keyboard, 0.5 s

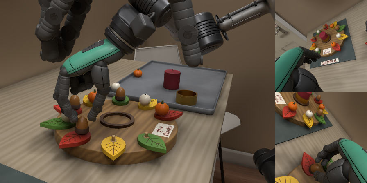R -84 210 479, -2 100 1, -100 -2 -5, 16, tips 14 32 124, 24 61 125, 5 65 126, -10 43 56, -22 41 51. L -7 50 261, 0 100 0, 100 0 -7, 96, tips 15 12 123, 21 -106 124, 4 -106 125, -13 -107 122, -28 -104 102. Base. Camera 282, 2 32 95, 100 -6 0

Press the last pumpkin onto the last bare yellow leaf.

R> d17 r35 w88 q13 z21 thumb 1 -12 0 index 0 12 0 middle 1 9 -1 ring 0 -5 7 little 0 -1 6
